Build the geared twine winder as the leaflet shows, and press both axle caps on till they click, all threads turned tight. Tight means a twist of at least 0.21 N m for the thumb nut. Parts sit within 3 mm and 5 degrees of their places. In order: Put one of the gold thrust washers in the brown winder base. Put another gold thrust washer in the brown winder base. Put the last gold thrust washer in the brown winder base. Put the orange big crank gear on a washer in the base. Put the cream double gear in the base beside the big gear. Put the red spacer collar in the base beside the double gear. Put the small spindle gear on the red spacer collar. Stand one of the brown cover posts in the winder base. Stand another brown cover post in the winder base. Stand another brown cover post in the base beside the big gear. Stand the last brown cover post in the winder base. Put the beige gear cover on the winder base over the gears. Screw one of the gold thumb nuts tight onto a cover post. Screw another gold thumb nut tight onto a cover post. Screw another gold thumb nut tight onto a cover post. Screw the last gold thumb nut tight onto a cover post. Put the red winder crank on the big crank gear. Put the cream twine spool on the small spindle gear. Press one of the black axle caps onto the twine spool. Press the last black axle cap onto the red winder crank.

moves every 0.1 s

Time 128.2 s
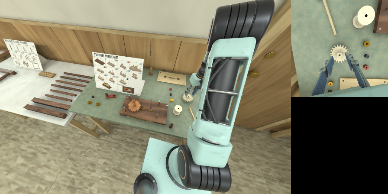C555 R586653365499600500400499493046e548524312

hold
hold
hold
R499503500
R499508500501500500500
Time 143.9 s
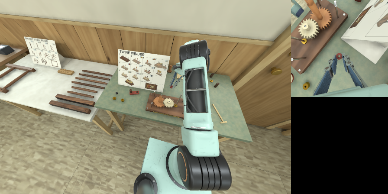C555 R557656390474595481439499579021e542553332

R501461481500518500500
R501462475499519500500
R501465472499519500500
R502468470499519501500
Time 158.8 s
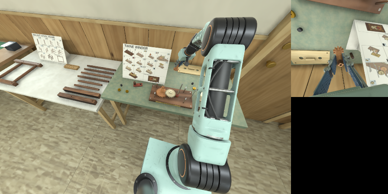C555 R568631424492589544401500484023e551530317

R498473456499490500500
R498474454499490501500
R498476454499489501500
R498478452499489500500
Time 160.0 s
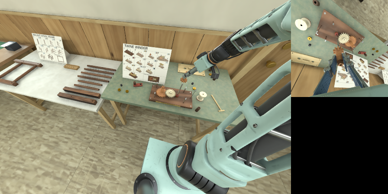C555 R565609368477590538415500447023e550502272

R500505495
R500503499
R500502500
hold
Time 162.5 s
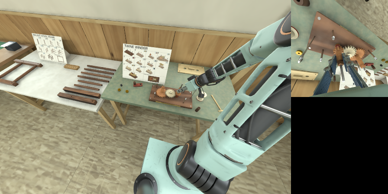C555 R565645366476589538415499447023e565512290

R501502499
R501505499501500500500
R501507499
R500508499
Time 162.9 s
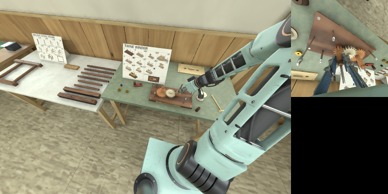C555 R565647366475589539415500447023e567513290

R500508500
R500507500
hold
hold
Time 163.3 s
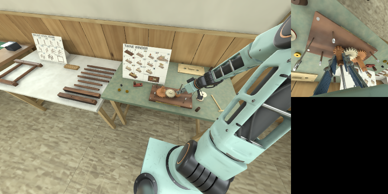C555 R565649366475589539415500447023e569514291

R500501499500500500510
hold
hold
hold
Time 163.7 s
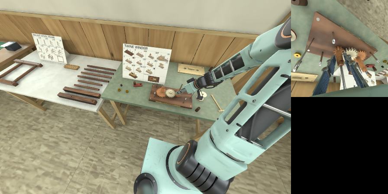C555 R565649366475589539415500447033e569514291

R500499500
R500493500
R500485500
R500472500
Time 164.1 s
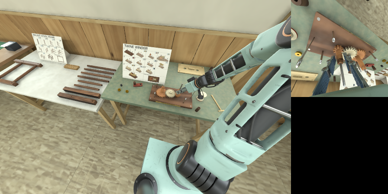C555 R565646366475589539415500447033e567513289

R500461501
R500457500
R501458499499500500511
R506467495497500499500
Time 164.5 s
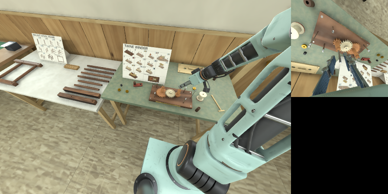C555 R566628366476589539415500447035e557505280

R513479489495501498500
R524493480493502496500
R533504472491503495500
R536514469489504494500
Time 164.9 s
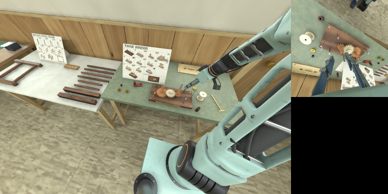C555 R575624358482594530413499450044e554504276

R536521469489504494500
R533526471489504494500
R532530472488504494500
R529534475488503494500
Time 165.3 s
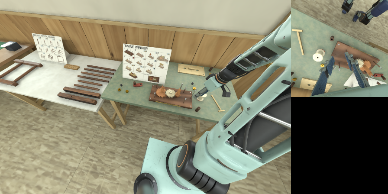C555 R590634345491598515410499456044e558506282

R524536479489503494500
R517534485491503494500
R511529490493503496500
R505521495
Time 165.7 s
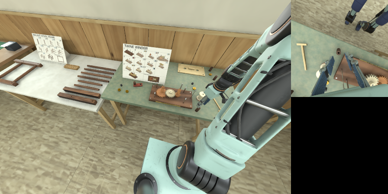C555 R598649337498600502409499460044e562513292

R502513498499500499500
R500506499
R499502500500500499500
hold
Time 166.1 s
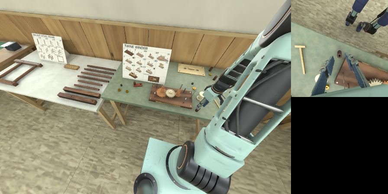C555 R599653337500600501408500460044e563514295

hold
hold
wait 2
R501500501
hold
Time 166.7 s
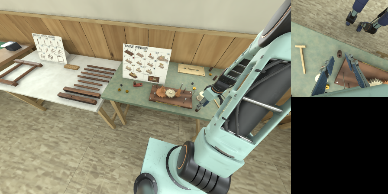C555 R599652337500600501408500460044e563514295

hold
hold
R500505500
R500511501
R500517501
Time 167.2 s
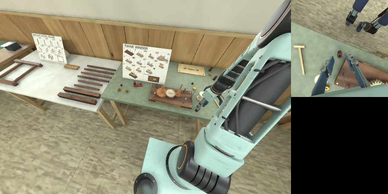C555 R599655337500600501408500460044e564515296

R500519501
R500516500
R500510500
R500505500500500500500
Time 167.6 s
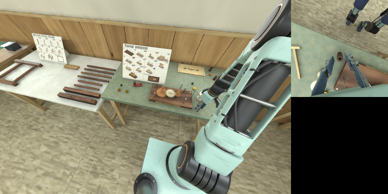C555 R599662338500600500408500460044e566519300

hold
hold
R500500500500500500460
R500500500500500500460
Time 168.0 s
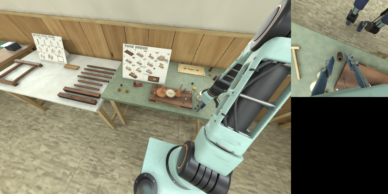C555 R599662338500600500408500460043e567519300

R500500500500500500460
R500500499500500500465
hold
hold
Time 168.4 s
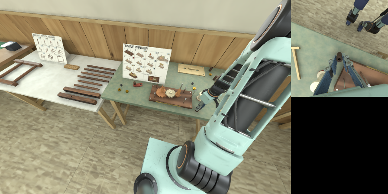C555 R599662337500600500408500460021e567519300

hold
hold
R500493500e494497499
R499486501500501500500
R495477504500507500500
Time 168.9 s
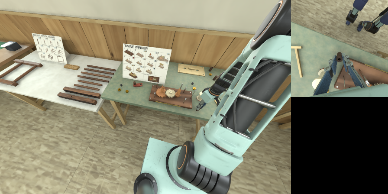C555 R598658338500600501408500462021e565518299

R490471506500514500500
R484468509500517500500
R480470511499518500500
R478473513499518500500
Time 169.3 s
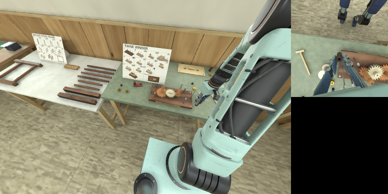C555 R591644342500600500401500487021e555512294

R476475515500518500500
R475477515500518500500
R474479516500518501500
R475485515500516501500
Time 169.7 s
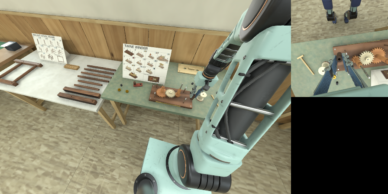C555 R580634349500600501401500514021e546508290

R477491513500514500500
R485499509500508500500
R493504505
R498506502
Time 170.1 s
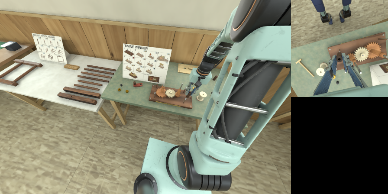C555 R574634352500600500403500524021e543508291

R499504500
hold
R500501500
hold
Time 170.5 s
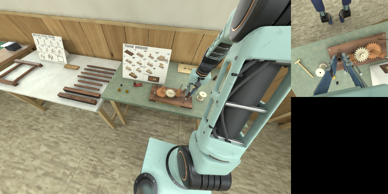C555 R574635352500600500403500524021e543509292

hold
hold
R500502500
R500505500
R500507500
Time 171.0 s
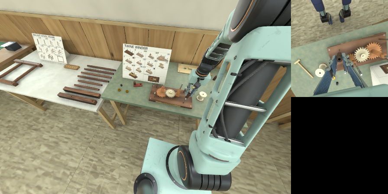C555 R574636352500600500403500524021e543509293

R501509500
R501511500
R500515500
R500524500
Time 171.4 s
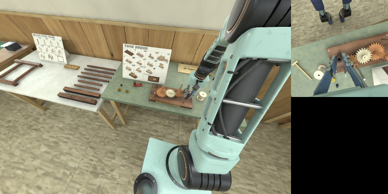C555 R574641352500600500403500524021e544511296

R500532500
R500531500
R500525500
R500517500
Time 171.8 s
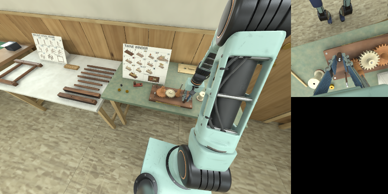C555 R574654352500600500403500524021e546516303

R500510500
R500504500
hold
R500501500
hold
R500501500500500500511
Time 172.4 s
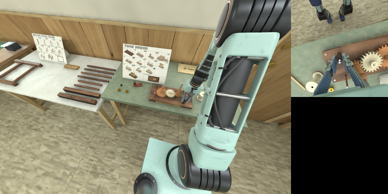C555 R574657352500600500403500524021e547518305

hold
hold
hold
R500499500
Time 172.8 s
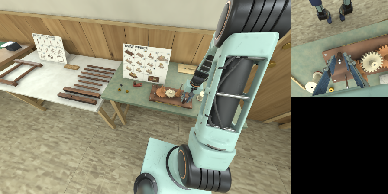C555 R574657352500600500403500524032e547518305

R500493500
R500485500
R500473500
R500462500
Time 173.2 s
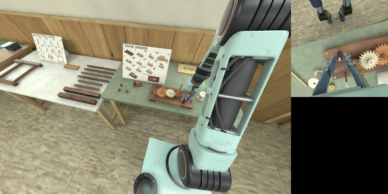C555 R574650352500600501403500524032e545514301

R500455500
R500454500
R500460500
R500468500
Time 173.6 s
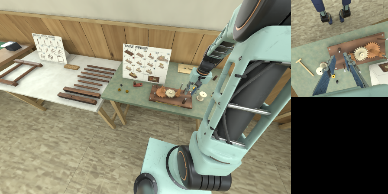C555 R574631352500600501403500523032e543507289

R501479500
R500488500
R500494501
hold
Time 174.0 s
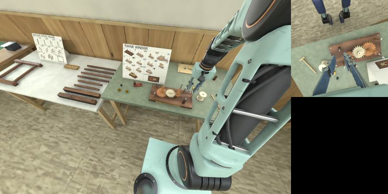C555 R574624352500600501403500524032e543506286

hold
hold
B501500500
B504497500
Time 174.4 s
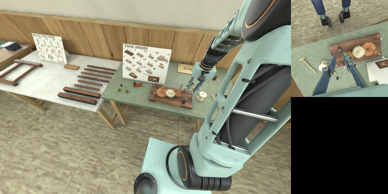C555 R574624352500600501403500524032e543506286

B511492500
B518486500
B525481500
B532476499
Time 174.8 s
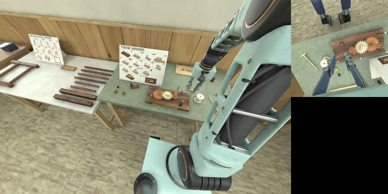C555 R574624352500600501403500524032e541506285

B537471499
B541468500
B544466500
B546465499
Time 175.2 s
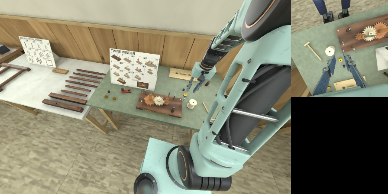C555 R574624352500600501403500524032e540506284

B546465499
B545466500
B544467500
B540469499
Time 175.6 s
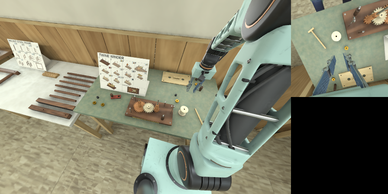C555 R574625352500600500403500524032e540506284

R499500499 B536472499
B531476500
B524481500
B518486500
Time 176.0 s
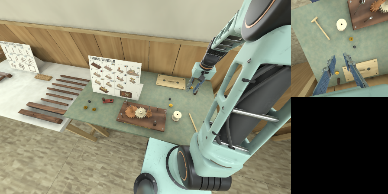C555 R574625352500600500403500524032e541506285

B511492500
hold
hold
hold
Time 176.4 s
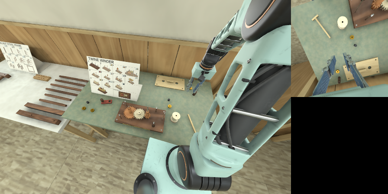C555 R574625352500600500403500524032e543506286

hold
hold
hold
R504499503500500500512
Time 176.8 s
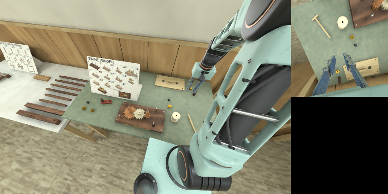C555 R574625352500600500403500523032e543506286

R509498507
R518504514500501500500
R526511521
R531518526500501500500
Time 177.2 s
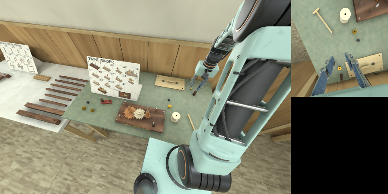C555 R583627359500600500403500524044e546509293

R532521526
R531524525501501500500
R530526525
R528529523501501499500
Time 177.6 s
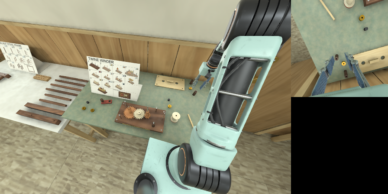C555 R597638370499600500403499526044e554521307

R525531520501502499500
R519529515
R512525510
R506518506
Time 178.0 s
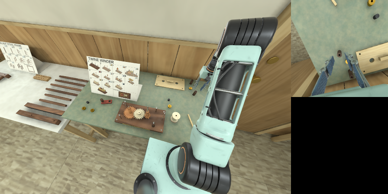C555 R604650376499600500404499527044e560532316

R502511503
R501505501
hold
hold
hold
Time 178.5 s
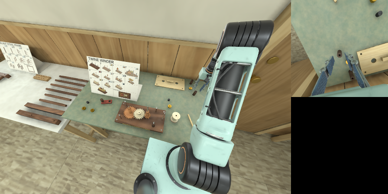C555 R604652376500600501404500527044e561533317

hold
hold
R499500499
hold
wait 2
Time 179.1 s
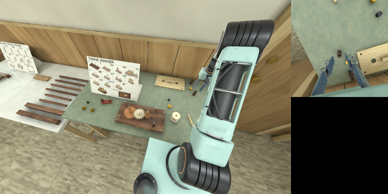C555 R604652376500600501404500527044e561533317

R500505499
R499511499
R499517499499500500500
R500519500
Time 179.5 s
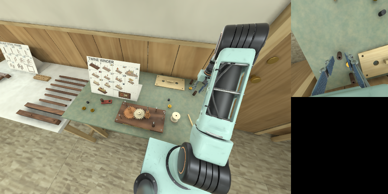C555 R604658376500600500404500527044e562535318

R500516500
R500511500
hold
R500501500
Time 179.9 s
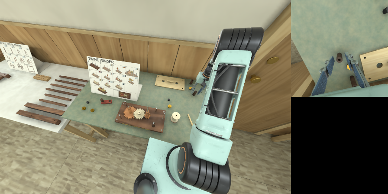C555 R604662376500600500404500527044e563538320

R500500500500500500460
R500500500500500500460
R500500500500500500460
R500500500500500500463
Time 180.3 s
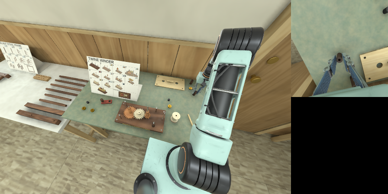C555 R604662376500600500404500527020e563538320

hold
hold
hold
hold
R499493499
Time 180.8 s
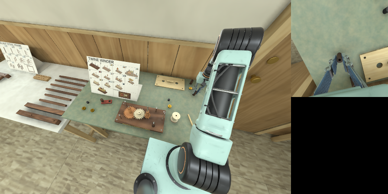C555 R604662376500600500404500527019e563538320

R497485498
R487478493500498500500
R474475487500496500500
R463473482500495500500
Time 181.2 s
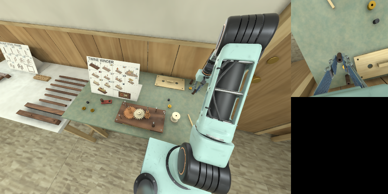C555 R596652372500600501403500524019e558530315

R458476479499494500500
R456480477499494501500
R455482477499494501500
R455483477499494501500
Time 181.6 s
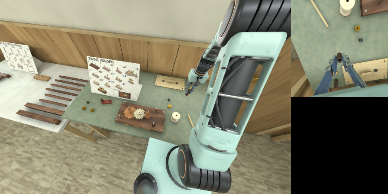C555 R576643362500600501401500515019e548517303

R453484476499493500500
R454486476499493500500
R453486476499494501500
R453487477499494501500
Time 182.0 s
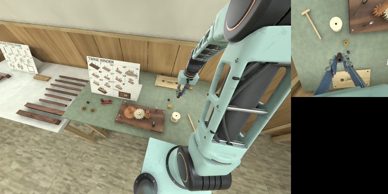C555 R556636351500600501400500505019e539508290

R454489476499494501500
R453490476499494501500
R453491476499494500500
R453493476499494500500
